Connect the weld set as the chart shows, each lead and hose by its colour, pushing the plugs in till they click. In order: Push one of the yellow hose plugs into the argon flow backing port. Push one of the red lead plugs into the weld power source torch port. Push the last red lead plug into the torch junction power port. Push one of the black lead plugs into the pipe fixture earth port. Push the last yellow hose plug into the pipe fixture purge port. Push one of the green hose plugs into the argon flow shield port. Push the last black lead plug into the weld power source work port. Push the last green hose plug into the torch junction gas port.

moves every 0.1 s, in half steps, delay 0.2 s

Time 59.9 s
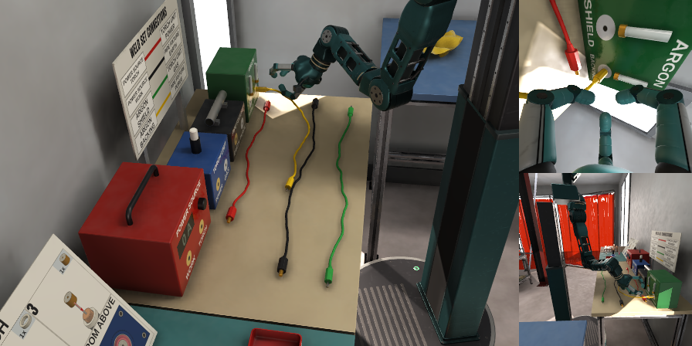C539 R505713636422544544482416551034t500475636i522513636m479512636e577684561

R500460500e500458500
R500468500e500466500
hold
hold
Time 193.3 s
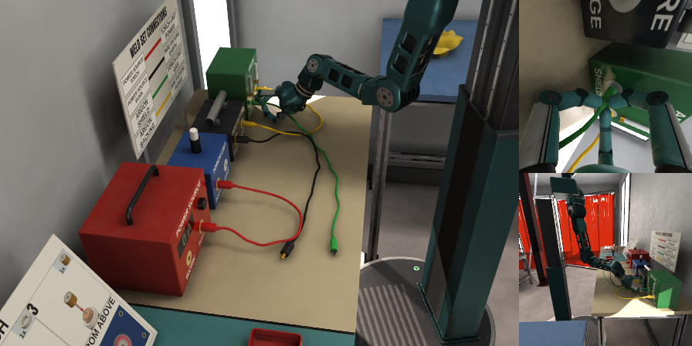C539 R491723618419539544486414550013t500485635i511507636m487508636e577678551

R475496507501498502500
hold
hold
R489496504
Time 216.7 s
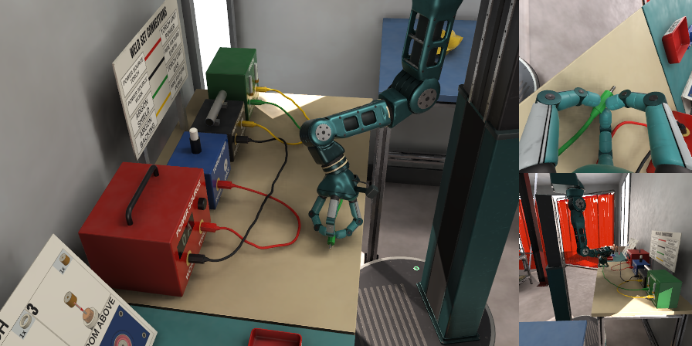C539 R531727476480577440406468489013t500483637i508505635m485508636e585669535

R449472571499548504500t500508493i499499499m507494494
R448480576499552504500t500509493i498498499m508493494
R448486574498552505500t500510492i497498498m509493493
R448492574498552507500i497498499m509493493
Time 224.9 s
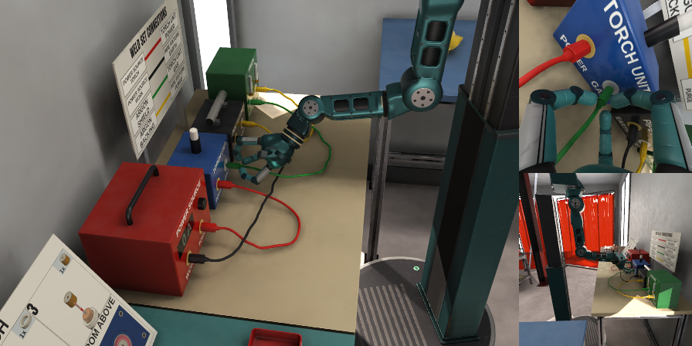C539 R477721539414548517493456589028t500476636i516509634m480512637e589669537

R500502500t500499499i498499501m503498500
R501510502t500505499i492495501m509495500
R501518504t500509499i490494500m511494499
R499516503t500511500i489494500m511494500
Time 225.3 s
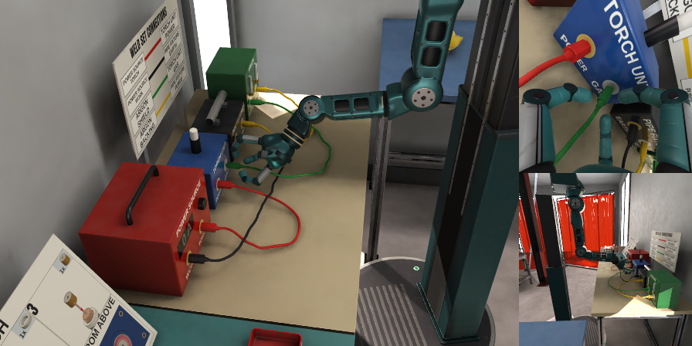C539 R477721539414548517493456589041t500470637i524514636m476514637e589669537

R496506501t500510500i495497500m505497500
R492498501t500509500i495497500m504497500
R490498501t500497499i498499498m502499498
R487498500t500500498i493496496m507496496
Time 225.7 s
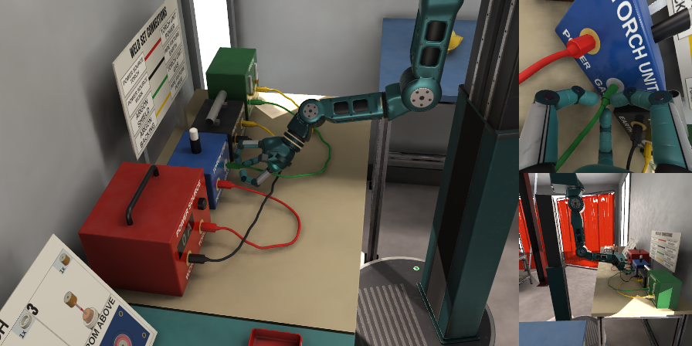C539 R476723540414548517493456589016t500482637i514508637m486508637e587669537

R487498500t500501498i492496496m508495496
R484498502t500504498m508495496
R482500502t500504498i493496497m509495495
R476500504m510494493
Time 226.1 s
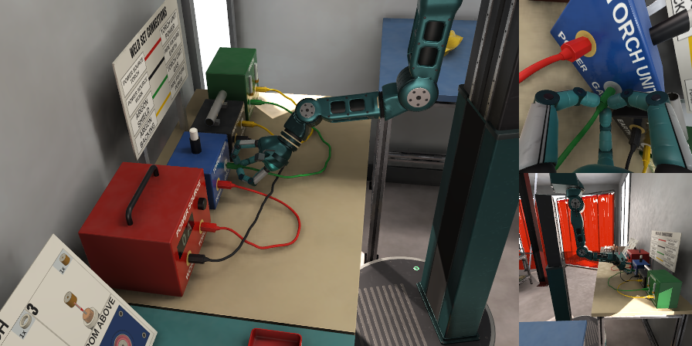C539 R475723540414548517493456589013t500482635i510506635m488507637e585669537

R472500506t500505497m511493492
Rt500506497m512493491
Ri497498502m513492490
Rt500507496m514491489
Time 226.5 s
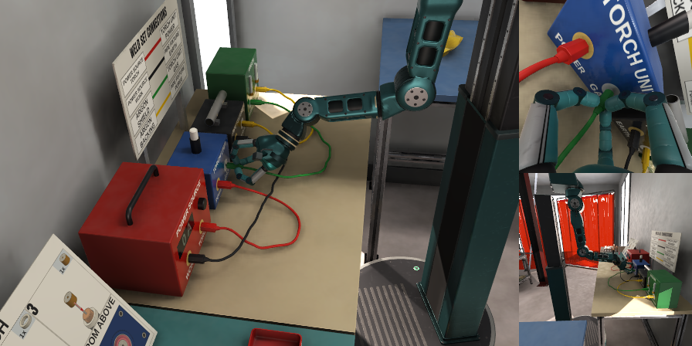C539 R473722540414548517493456589011t500482635i507504631m487508637e584668538

Rt500508495i497498502m515491488
Rt500506496m512493491
R491500499t500502499i499499500m504497497
R497498497t500499500i500500499m499500500
R501494497i501500499
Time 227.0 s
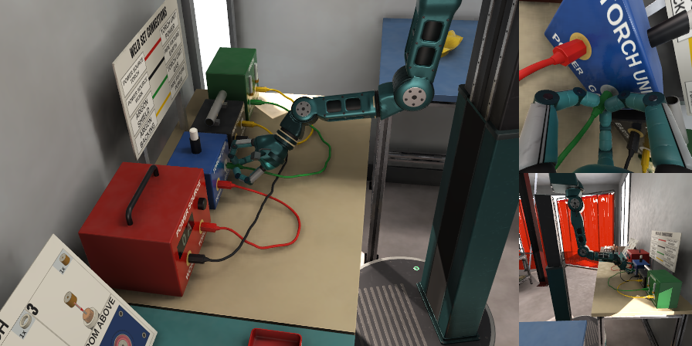C539 R472722540414548517493456589011t500482636i507504632m487507638e583668538

R508490497t500498500i502501499m498501500
R520492495t500497500i503502500m498501500
R528496494t500494500i507504502m494503499
R522498496t500489502i514508504m490506499
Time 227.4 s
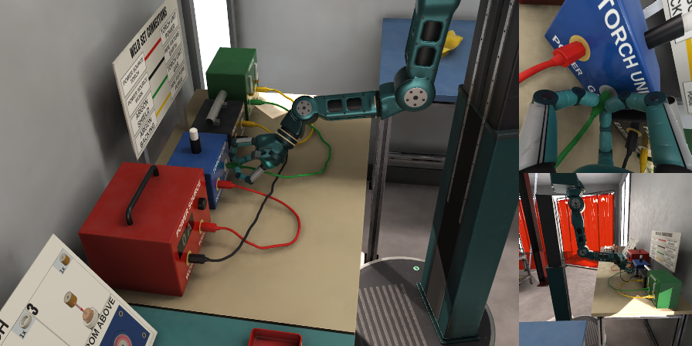C539 R473721540414548517493456589015t500480636i508504631m485509638e585669537

Rt500490502i515509504m490506499
R500500500t500495500i512507503
hold
Rt500501499i503502501
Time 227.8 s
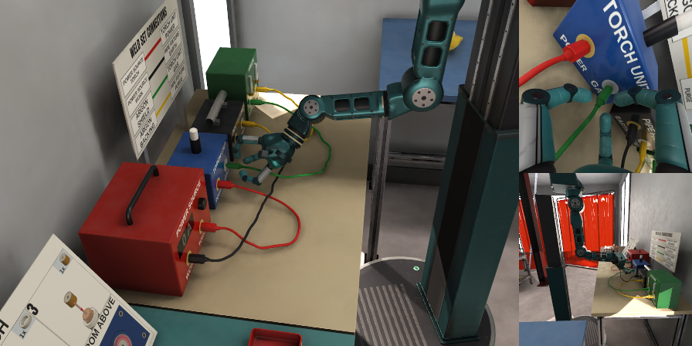C539 R477721539414548517493456589042t500469637i523513635m475515637e589669537

hold
R502502499i498499501m503498500
R500508500t500506500i493496501m508496500
R498514501t500511500i490494500m511494500
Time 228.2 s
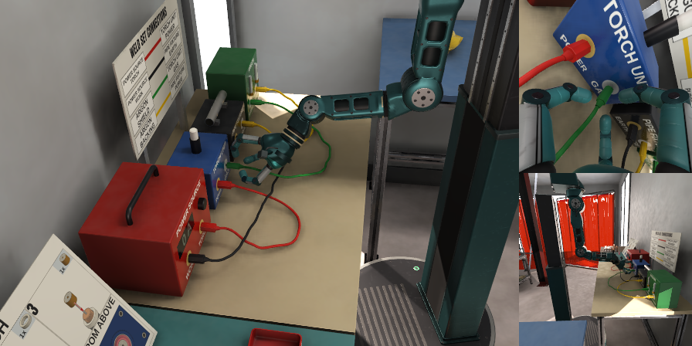C539 R477721539414548517493456589044t500470636i526515636m474515637e589669537

R496510501t500512500i489494500m511494500
R496504501t500510500i490494499m510494499
R492500503t500508500i495497500m505497499
R488500502t500501500i499499499m501499499
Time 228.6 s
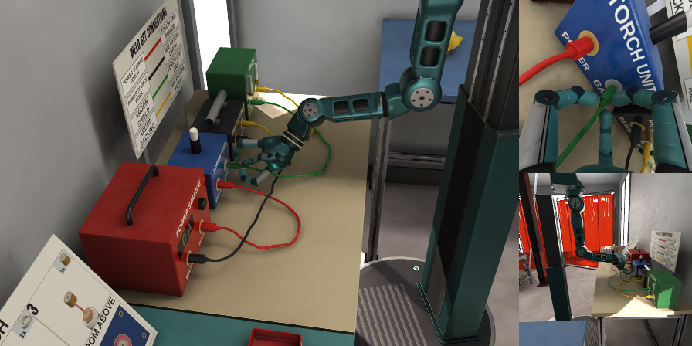C539 R476723539414548517494456589017t500482636i514508637m486508637e588669537

R484498503t500499498i495497497m505497497
R477498506
R479498505
Ri497498499m505497499
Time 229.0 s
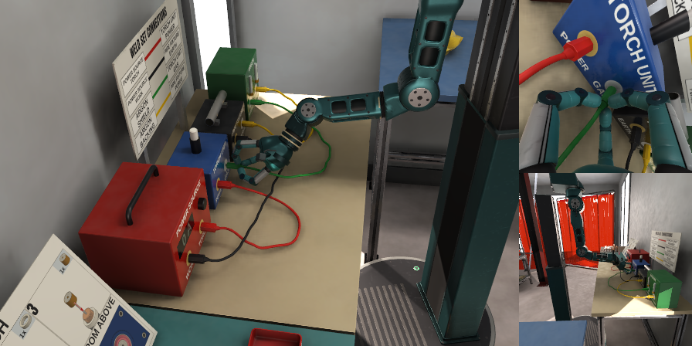C539 R475723540414548517493456589013t500483635i511506635m488507635e586669537

hold
R484498502
R484498502
R482496502
R480496505
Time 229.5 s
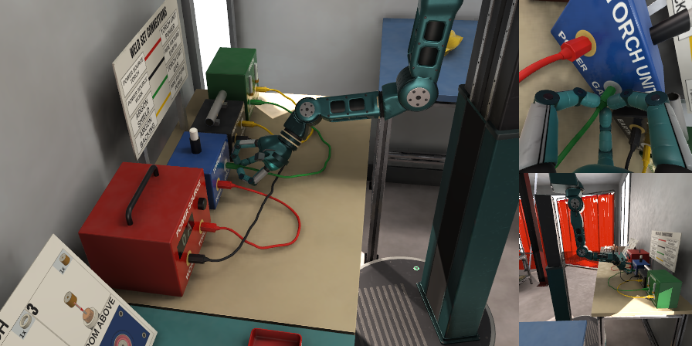C539 R475723540414548517493456589013t500482635i510506635m488507635e585669537

R479498505
R480500503
hold
R480498503
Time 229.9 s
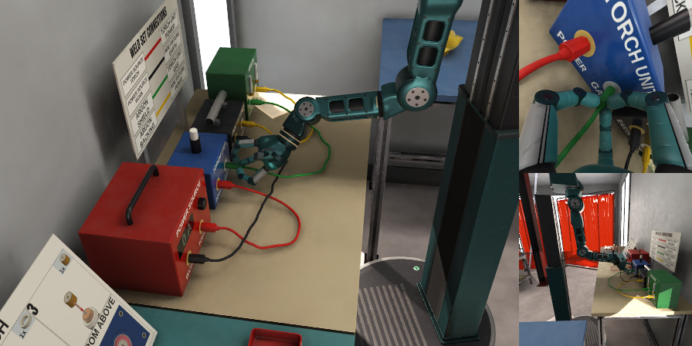C539 R474723540414548517493456589013t500482635i510506635m488507635e585669538

hold
Ri498498498m504496499
Ri498498498m504496499
Ri498497498m504496499
R482498502t500501501i498497499m504496500
R488498502i498497499m504496500
R496498499i498498499m503497500
R499498498t500500499i500499499m501499499
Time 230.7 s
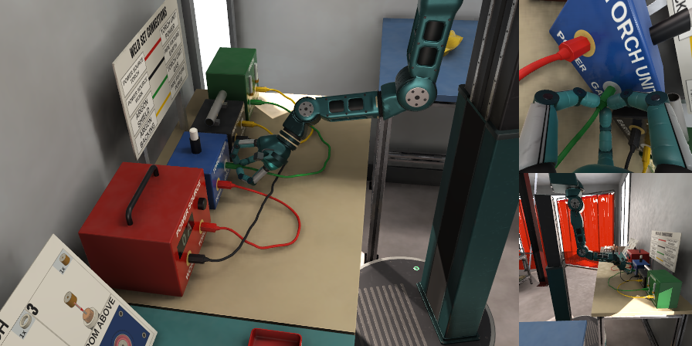C539 R474723540414548517493456589013t500482635i510506635m488507635e585669537

R503498497i501501500m499500499
R511494496t500498499i502501500m498501499
R521486495t500497500i503502500
R528466494498500494500t500492501i510506501m492505501
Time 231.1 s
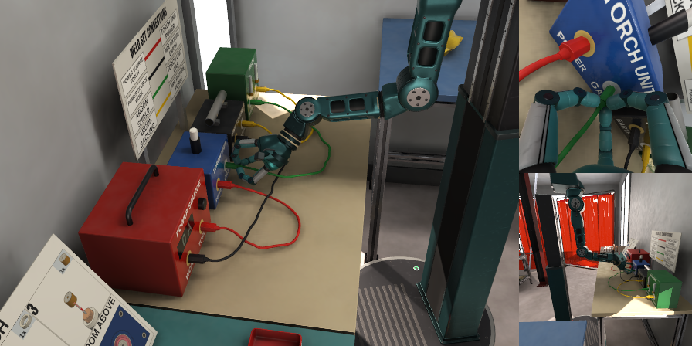C539 R475722540414548517494456589012t500482634i510506634m488507635e587669537

R532446495495498487500i510506501m492505501
R538424493496498482500t500496501m493504501
R542410493497500480500t500499501i504502501
R534406494497502480500i502501501
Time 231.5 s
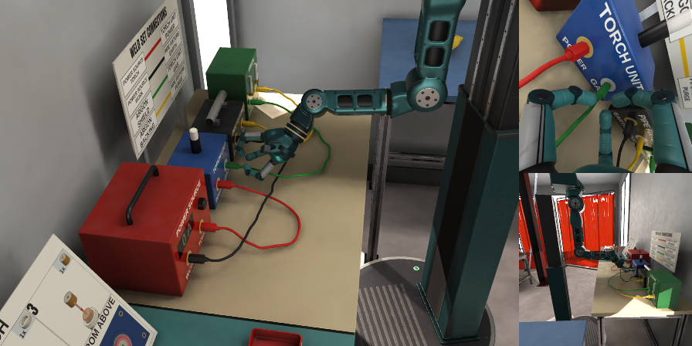C539 R480716539416552516491457590028t500475635i518510635m482510635e592669537

R526414495496502482500
R516432497497502486500
R508452499500500487500
R502474499
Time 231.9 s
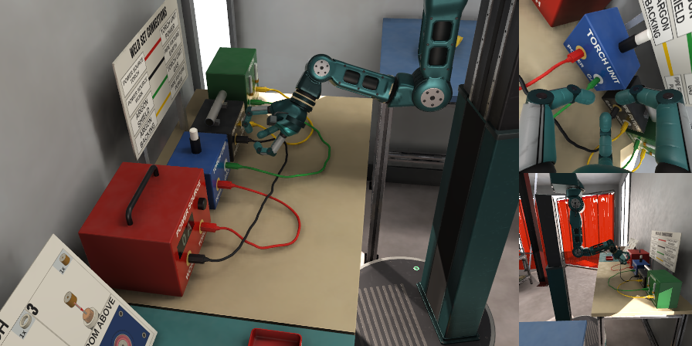C539 R489696537425564515485462591034t500474636i522512636m479512636e592669537

R500490500
hold
hold
hold
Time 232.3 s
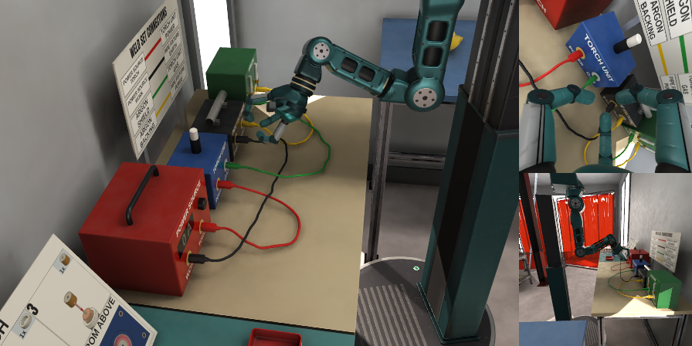C539 R489691537427567515483462591034t500474636i522512636m479512636e590669537

hold
hold
hold
hold
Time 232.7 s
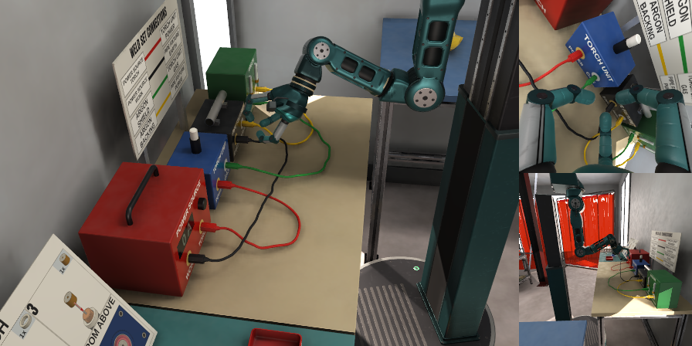C539 R489691537427567515484462591034t500474636i522512636m479512636e590669537

hold
hold
hold
hold
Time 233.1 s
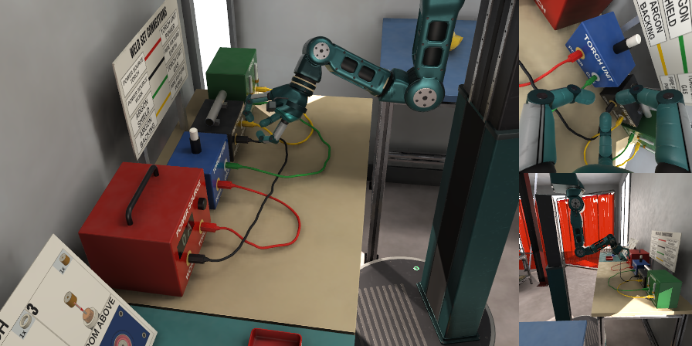C539 R489691537427567515484462591034t500474636i522512636m479512636e590669537

hold
hold
hold
hold
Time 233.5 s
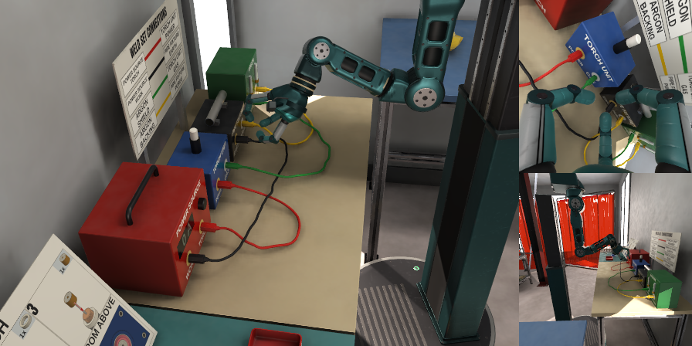C539 R489691537427567515484462591034t500474636i522512636m479512636e590669537

done
